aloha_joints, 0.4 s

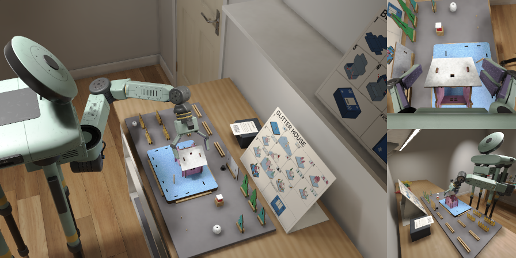R joints -73 94 75 118 55 75 48, 634 -39 148, 1 -58 -81, -100 4 -4, 119. Torso joints 617. Base. Camera 173 -1180 1405, 28 69 -67, 93 -36 2
[-1.275, 1.636, 1.306, 2.052, 0.964, 1.313, 0.830, 0.99, 0.617, 0.000, 0.000, 0.000]

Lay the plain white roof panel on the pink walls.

[-1.272, 1.701, 1.313, 2.069, 1.017, 1.184, 0.599, 0.99, 0.618, 0.000, 0.000, 0.000]
